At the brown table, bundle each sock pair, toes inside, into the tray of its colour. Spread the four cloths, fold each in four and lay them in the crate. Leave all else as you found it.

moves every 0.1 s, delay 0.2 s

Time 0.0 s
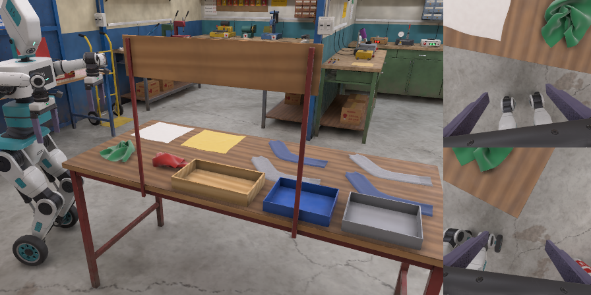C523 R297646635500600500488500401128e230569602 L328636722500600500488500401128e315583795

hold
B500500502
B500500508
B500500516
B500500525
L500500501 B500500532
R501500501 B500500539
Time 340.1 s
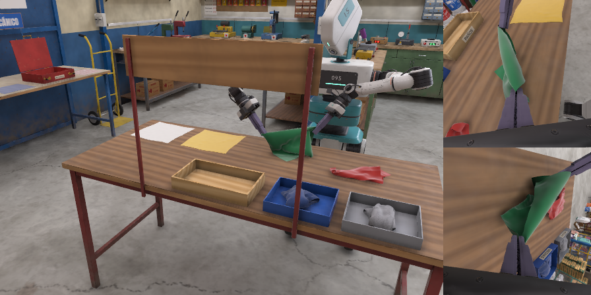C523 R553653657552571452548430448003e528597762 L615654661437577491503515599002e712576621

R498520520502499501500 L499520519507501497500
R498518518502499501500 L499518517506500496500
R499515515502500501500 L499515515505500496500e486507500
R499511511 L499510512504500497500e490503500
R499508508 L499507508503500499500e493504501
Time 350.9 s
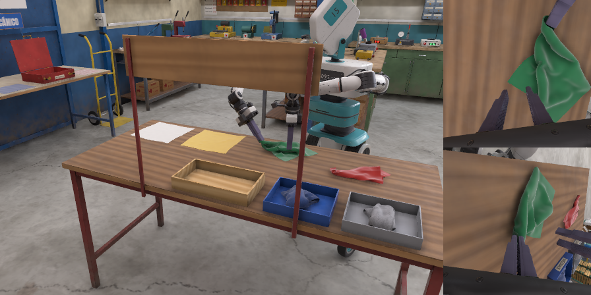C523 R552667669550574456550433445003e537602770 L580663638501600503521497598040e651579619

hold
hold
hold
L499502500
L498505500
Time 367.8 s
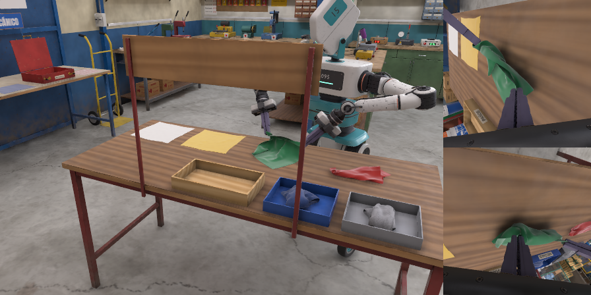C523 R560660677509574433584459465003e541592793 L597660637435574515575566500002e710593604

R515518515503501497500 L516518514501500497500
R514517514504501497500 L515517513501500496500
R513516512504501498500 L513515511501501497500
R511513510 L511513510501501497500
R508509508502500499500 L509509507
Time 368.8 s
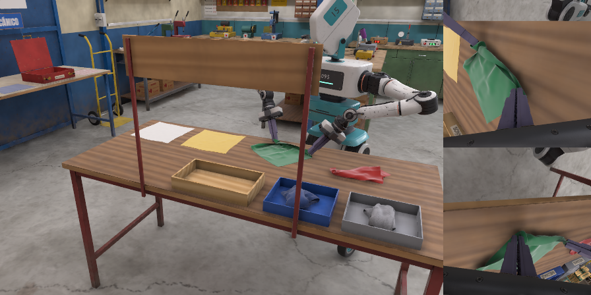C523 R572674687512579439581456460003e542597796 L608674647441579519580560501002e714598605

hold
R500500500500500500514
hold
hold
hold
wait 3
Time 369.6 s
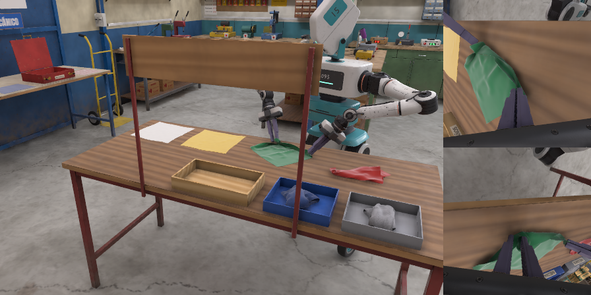C523 R572674687512579439581456460017e542597796 L608674647442579519580559501002e714598605

hold
R500500500500500500505
hold
hold
R499498503
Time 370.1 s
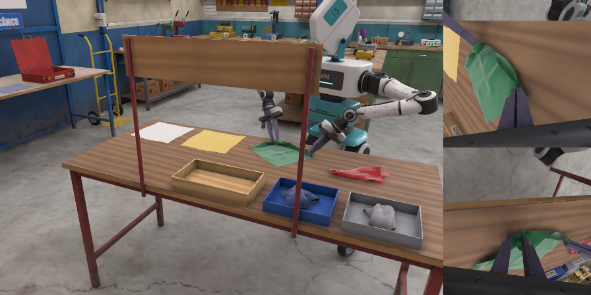C523 R572674687512579439581456460022e542597796 L608674647442579519580559501002e714598605

R498495507
R497492511
R496489514501500500504
R495486514502500500500
R494483512503500500508
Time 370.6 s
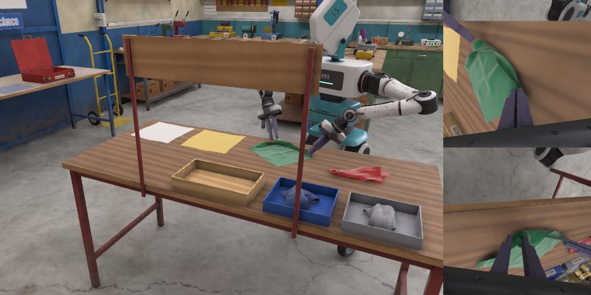C523 R571671691512579440581457460022e543596800 L608674647442579519580559501002e714598605

R494481510506501501500
R495480508509502501504
R495479507511502501500e496483488
R495477506511501501504 Le499496499
R496477505510501501500
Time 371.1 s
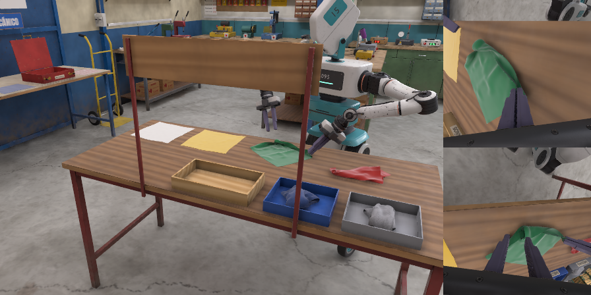C523 R568661697510585448580462454034e545592805 L608674647442579519580559501002e714598605

R498480504509501501500
R499485503507501501500
R500489501504501501500
R500494501502501500500
R500498500501500500500
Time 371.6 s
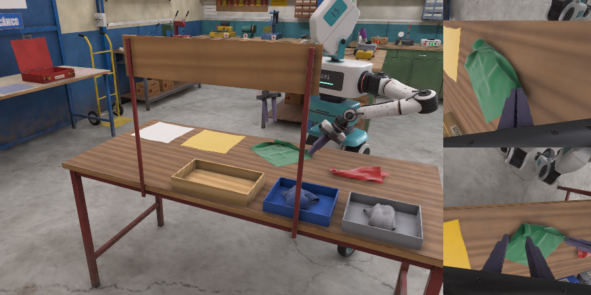C523 R567650700508592463580472447038e543583798 L608674647442579519580559501002e713597605

hold
hold
R498500499500503499500 L498499500500500500517
R496500499501506498500 L497498500500500500519
R495501498502509498500 L497497500
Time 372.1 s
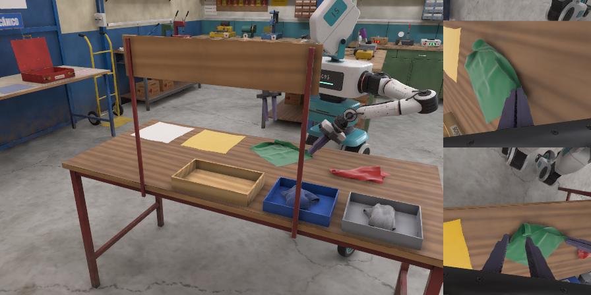C523 R567649700508593464579472446038e543582797 L608674647442579519580559501002e713597605

R494501497502513497500 L497497500500500500522
R493500496503516496500 L496498500
R492500495503517496500 L497498500
R492500495503518496500 L503496498499500498500
R492500496503518495500 L509494497499500497500
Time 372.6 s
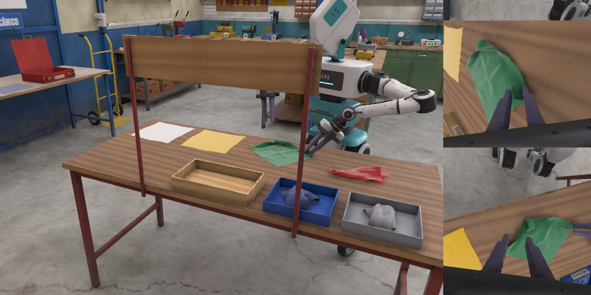C523 R563649698505594466563471428038e542581794 L606672647442579519580559501024e711597604

R492500496503518495500 L514491496498500495500
R492501496503518496500 L518490494498500493500
R493501496503518496500 L514488494498498492500
R493501496503518496500 L508488496499495491504
R493501496503518495500e499494491 L501488496500491492500
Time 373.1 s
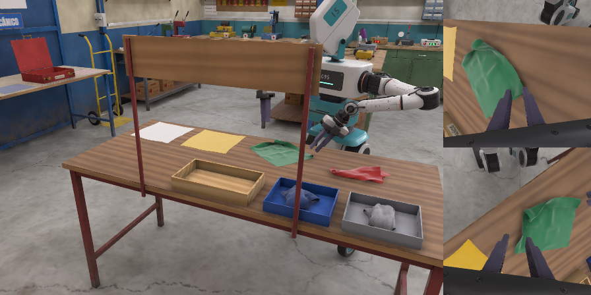C523 R559650696502596471531471409038e541580789 L613668645449584517585552500024e715594605

R493501496504518495500 L495488494501487493506
R493500496504518496500 L491488492502486494500
R493501497503518496500 L488489490502486494503
R494501497503518496500 L485490489501486494500
R494501496503518495500 L483490488501486494500
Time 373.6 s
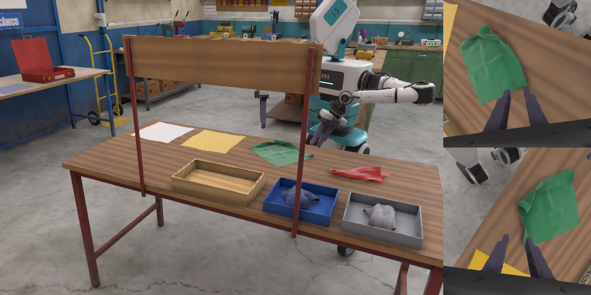C523 R555650694502597476495476403038e540577784 L611661641458591508590540519033e708588604

R494501496503518495500 L483491487502486494500
R495501496503518496500e500496491 L482493488502486494505
R495501496503518496500e501494490 L482495488501486494500
R495500495503518496500 L482496489501486494500
R495500496503518497500 L482498490501486495500e472490505
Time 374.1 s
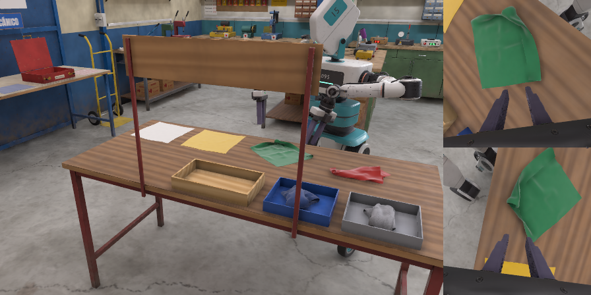C523 R552651692503598481460484410038e540576779 L602656635469595501585528544038e693583604

R495502496502519499500 L482499491501486496500e472492506
R495502496502519499500 L481501491501486496500
R495502495502518499500 L480502491502486496500
R495504496502519499500 L479503492502486496500
R494504496502519499500 L478504492501486496500
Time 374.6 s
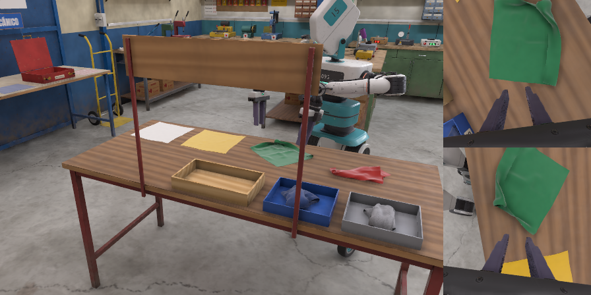C523 R549651689501599485430490430038e540574774 L591656629479598496572518567038e677580606

R495504496502518499500 L476505492501486497500
R495505496502519499500e501496491 L475506492501486497500
R495505496502519499500e501497491 L475507493501486496500
R495505496502518499500e501498491 L475508493501486497500
R496507497502518498500e501499491 L476509494501487497500
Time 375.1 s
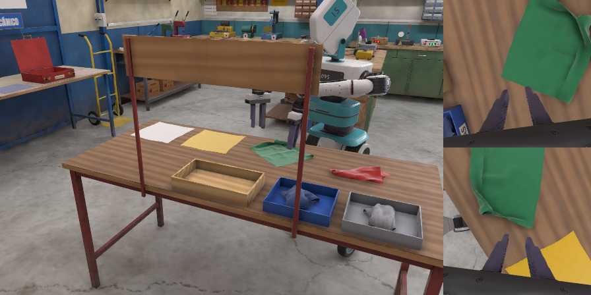C523 R546654687499599489409494460038e540573768 L578658625488599495553511584038e661581612

R496506496502519499500 L479508494501489497500
R497506496502519499500 L484506496500492498500
R496507496502519499500 L489504497500494500500
R497507497502518499500 L494502498
R497507497502518499500
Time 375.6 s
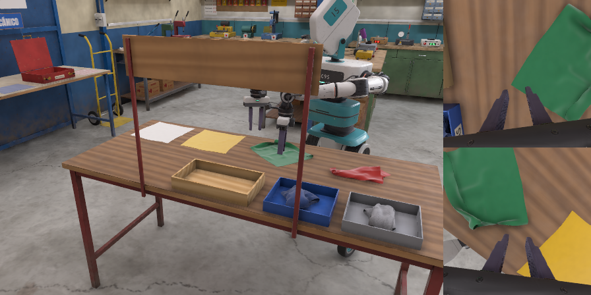C523 R544657685498600494400498495038e541573763 L567663623495600495535506594038e646586621

R497507496502519499500 L499500500
R497507496502519499500e502499490
R497507497501517499500e502499491 L500500500
R498506497501514499500
R499504498501510499500
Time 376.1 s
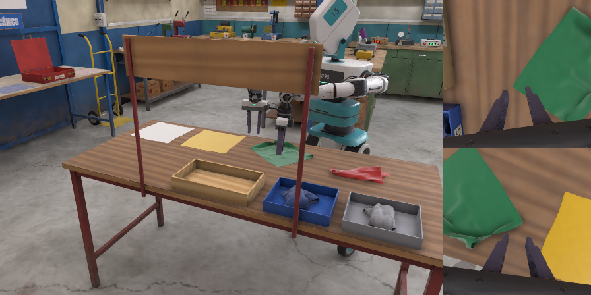C523 R542661683499600498405500530038e541574757 L566663622494600495533506594038e644586622

R499503499501507499500
R499502499500504500500
hold
hold
hold
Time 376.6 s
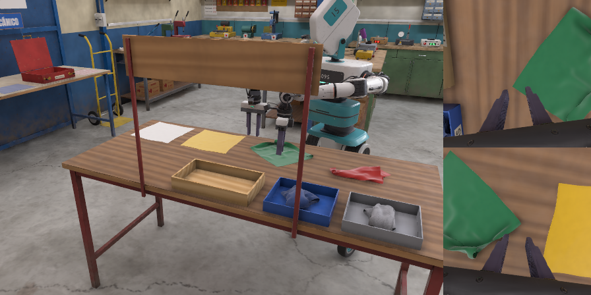C523 R541663682500600500410500545038e542575755 L566663622494600495533507594038e645586622

R500502498 L500503500501500499500
R499504495500501499500 L500507499501500498500
R498507492500503499500 L499511498502500498500
R498510490500503499500 L499513497503501498500
R499513490500503499500 L500515498503501497500
R498515491499504499500 L500516499503500497500
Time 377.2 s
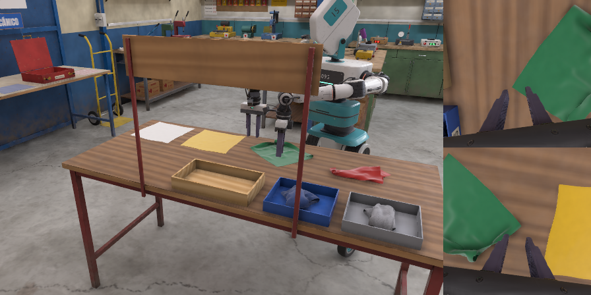C523 R541665680501600500411501546038e542576752 L566666622496600497533504594038e643589623

R499516495499503499500 L500517500503500497500
R500516498499502500500 L500516500
R500515499 L500513500
R500513500500500500500e500505497 L500510500500500500500
R500511500e501501497 L500508500
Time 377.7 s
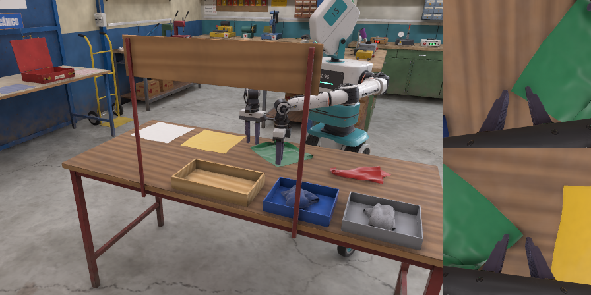C523 R540673676503600499414503551038e542581748 L566675621502600503534497594038e639596627

R500508500e500503499 L499505500
R500503500e500501500 L500502500
L500501500
Le498497501
R500500500
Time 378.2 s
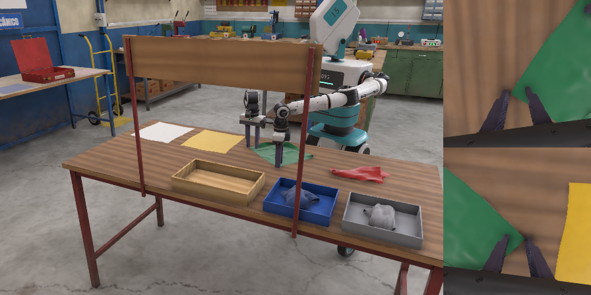C523 R540678676503600499414503551038e542583747 L566678621502600503534497594038e638598627

hold
hold
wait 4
R500501500 L500501500
R500503500 L500503500
R500504500 L500504500
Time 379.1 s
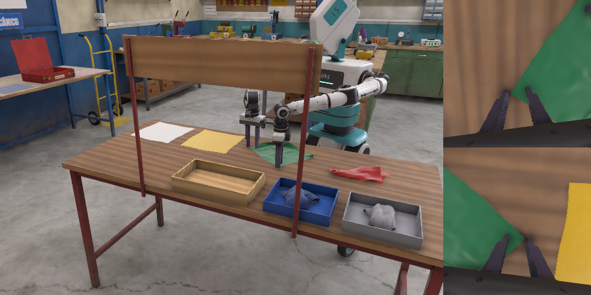C523 R540678676503600499414503551038e542583747 L566678621502600503534497594038e638597628

R500503500 L500504500
R500504500 L500504500
R500504500500500500492 L500505500500500500494
R501504499 L501505501
R502504499500500500490 L501505503500500500487
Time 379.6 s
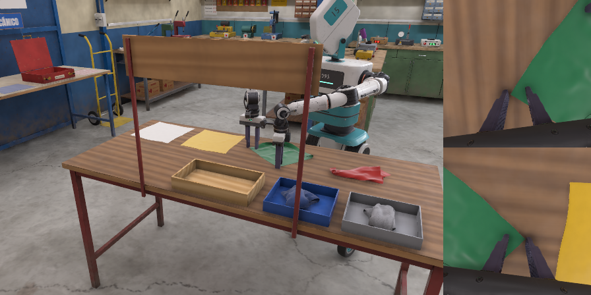C523 R540679676502600498414503551038e542583747 L566679621501600502534497594038e638598628

R504504498 L501505503
R504503497500500499490 L501504503500500499490
R503504498501500499490 L502504505
R504504498501500500490 L502505504500500500496
R504504499500500500492 L502505504
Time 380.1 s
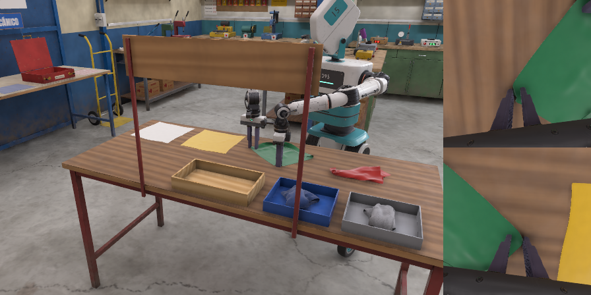C523 R541679676503600498414503551026e542583746 L566679623501600503534497594015e639597627

R504504499500500500492 L502504504500500499494
R503504499501500500495 L502504505500500499495
R504504499 L502504504500500500495
R503504499
L502505502501500499500
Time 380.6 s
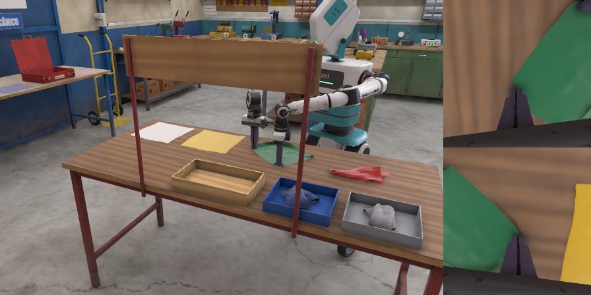C523 R543679674502600498414503551003e542583745 L567679624501600502534498594003e640597626

hold
hold
L501504501
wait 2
R502498499500499500500 L503499500500500500500
R502492498499497501500 L504492500499499500500
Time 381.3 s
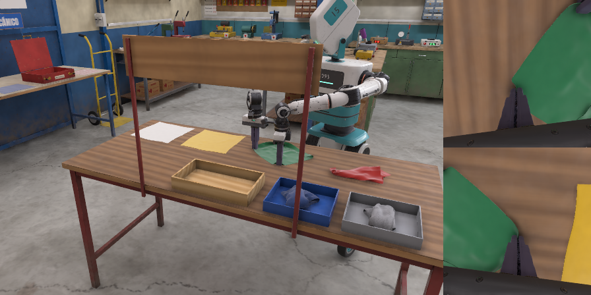C523 R543679674502600499414503551002e542583744 L567679625501600503534497594002e640597626

R502481496499495502500 L505482499498497501500
R503473495499493503500 L507474500498496502500
R504469494499491503500 L510468499497495503500
R504466495499490503500 L512465499497494503500
R504464496498490504500e504480505 L513464501498494503500e518475490
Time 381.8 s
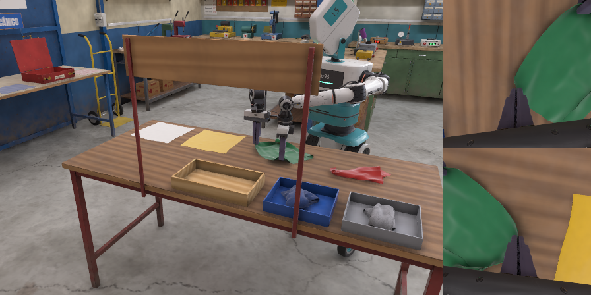C523 R545670672499600497410500543002e543579745 L570670625498600499530501595002e644592622

R505465497498491503500e505479506 L514465502498495502500
R506466498498492503500 L515466503499495503500
R507467499497492502500 L516467503500495504500
R508468501497492502500 L518468505500495504500
R509468502496492502500 L519468507500495503500
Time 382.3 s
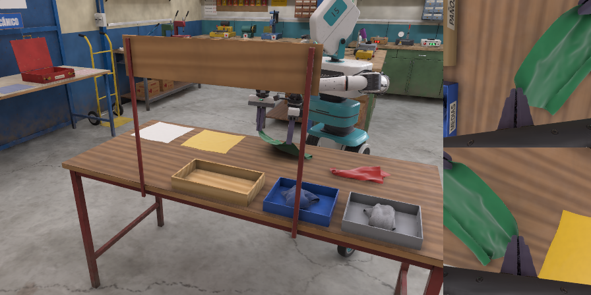C523 R548650670493599493404496527002e545569748 L578651626492600495519507598002e656579616

R509468503496492502500e503485514 L519468508500495503500e524482496
R509468504497493502500e504484513 L519468508500495504500e524482497
R510468505497493502500e504486513 L518468508500495504500e523484498
R509468505497493502500 L517468509500496504500e520486499
R509467506497495502500 L515467510499497504500e518486501
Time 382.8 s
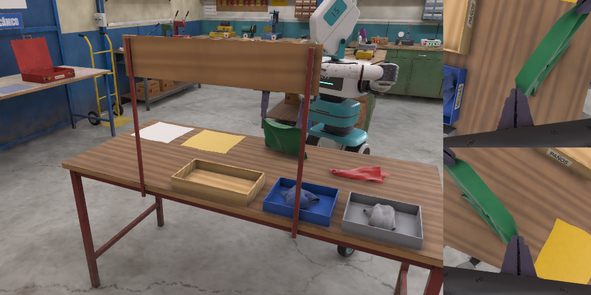C523 R553632672491598484401493513002e546561756 L588632629484598493509509599002e670570612

R510466507496498502500 L512466509499499504500e517485502
R511466509495500503500 L512465509498500505500
R511466509495500503500 L511466510498500505500
R510469510495500502500 L509469509498500504500
R508473509496500502500 L507473508499500504500
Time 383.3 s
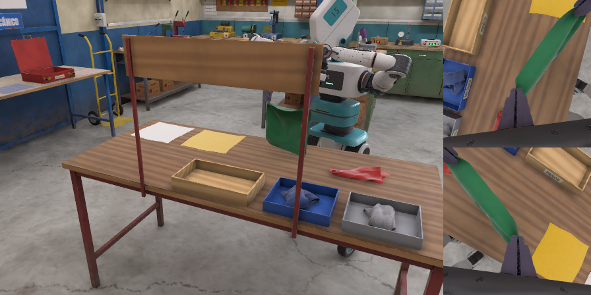C523 R558613676487596475401488508002e549554764 L596613634474596490505512599002e680561612

R506480507 L505480506499500503500
R505486505499500501500 L504486504499500502500
R502493502499500500500 L501493502
hold
hold
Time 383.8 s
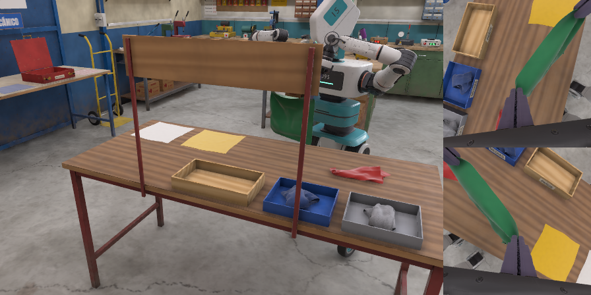C523 R562601680484594470401486508002e551550771 L599602638468594488504514599002e685557613

hold
L500500500
hold
hold
hold
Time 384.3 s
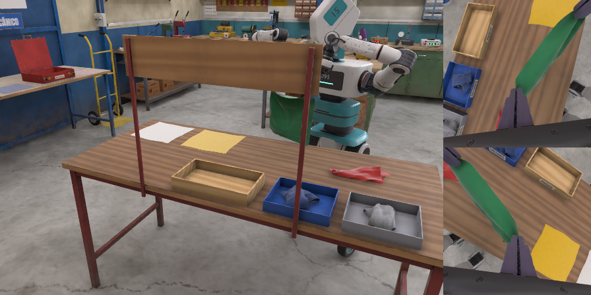C523 R562601680484594470401486508002e551550771 L599602638469594488504514599002e685557613

hold
hold
hold
hold
hold
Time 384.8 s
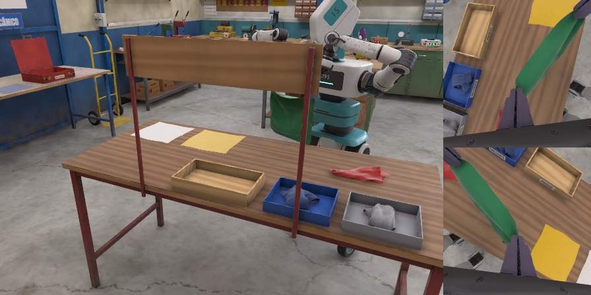C523 R562601680484594470401486508002e551550771 L599602638469594488504514599002e685557613

hold
hold
hold
hold
hold
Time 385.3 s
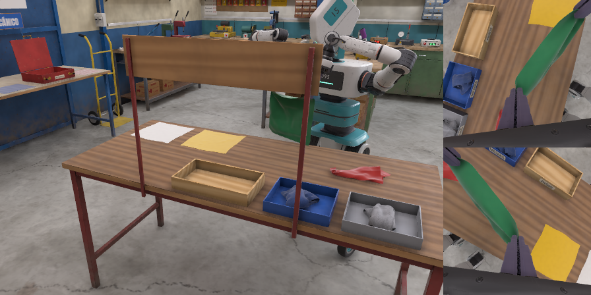C523 R562601680484594470401486508002e551550771 L599602638469594488504514599002e685557613

hold
hold
hold
hold
hold
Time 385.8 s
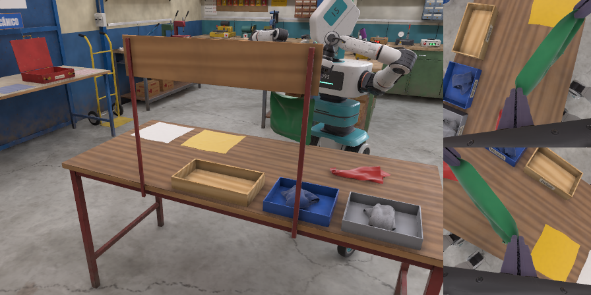C523 R562601680484594470401486508002e551550771 L599602638469594488504514599002e685557613

hold
hold
hold
hold
hold
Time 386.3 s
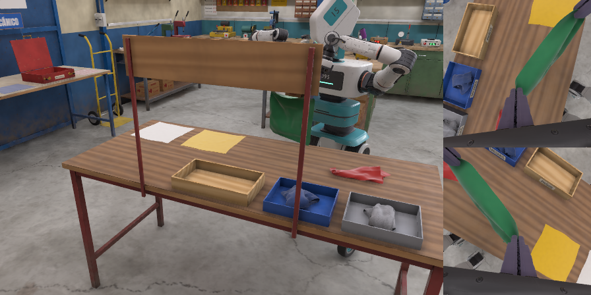C523 R562601680484594470401486508002e551550771 L599602638469594488504514599002e685557613

R502505502 L502505501
R503511504501500501500e501499502 L504511503499499499500
R503517504502500501500e500500501 L505517503
R503521504502500500500e498503499 L505521503499499498500
R502525503503500500500 L503523501500499497500
R499525500503500501500 L500524499500500497500e497504498
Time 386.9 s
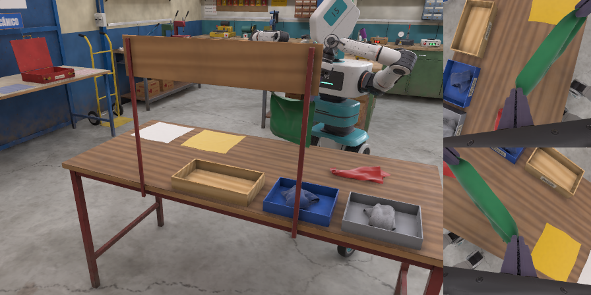C523 R563606681483594471401485508002e551550772 L601606639470594487503515599002e686558613

R493523494502500501500 L494523494499500498500
R487521488502500501500 L487521488
R482519484502500501500 L482520484499499498500
R480519482 L481519481499499498500
R480519483501500501500 L481518482499500499500
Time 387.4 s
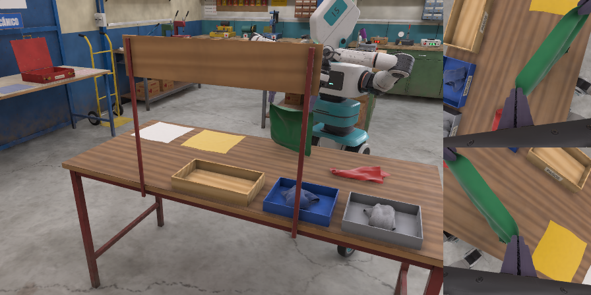C523 R561619679482595476402484507002e549554767 L598619637474595485503516599002e682561612

R482519484e499507484 L483519484
R483518484501500501500 L483519484499500500500
R483518485 L483519484499500499500
R483519485501501500500 L484519484e486506502
R484520485 L484519484499499500500
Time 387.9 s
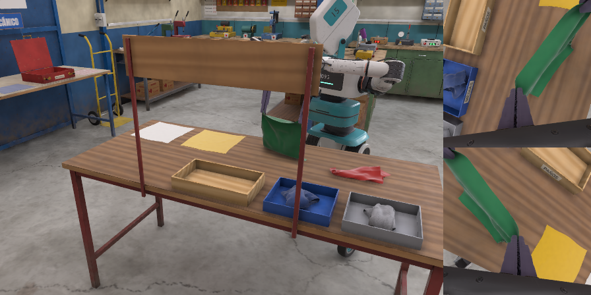C523 R550629670481596478402483507002e547559758 L588629627476596485503517599002e674567611

R484520485501500501500 L484519485499499500500
R484520486 L484520486499500499500
R484521486 L485521486
R484522487501500501500 L485522485
R485522487e502511483 L485522486499500500500
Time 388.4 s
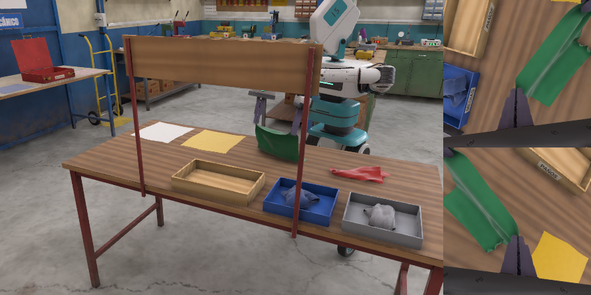C523 R541641661481596481402482507002e546566749 L579640619479596484503517598002e666572612

R486522486e502511484 L486522486499500499500
R485522487500500500500 L486522487
R485522487501500500500 L486522487
R486522487 L486522486500499499500
R486522487 L486522486
